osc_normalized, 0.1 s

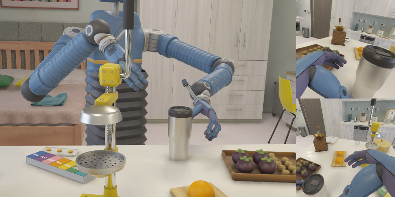R 943 -272 271, 27 61 -74, 91 -41 0, 116, tips 16 -27 139, 23 111 143, 6 111 142, -11 111 138. L 979 -93 86, 30 -77 -56, -95 -31 -8, 116, tips 15 27 139, 23 -111 142, 6 -111 142, -10 -111 137. Camera 1976 -767 461, -87 44 -22, 44 90 2

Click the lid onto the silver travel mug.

[0.000, 0.001, 0.000, 0.000, 0.000, 0.000, -1.00, 0.000, 0.000, 0.000, 0.000, 0.000, 0.000, 0.000, 0.000, 0.000, 0.000, 0.000, 0.000, -0.020, 0.068, 0.070, 0.031, 0.030, 0.002, -1.00, 0.000, 0.000, 0.000, 0.000, 0.000, 0.000, 0.000, 0.000, 0.000, 0.000, 0.000, 0.000]
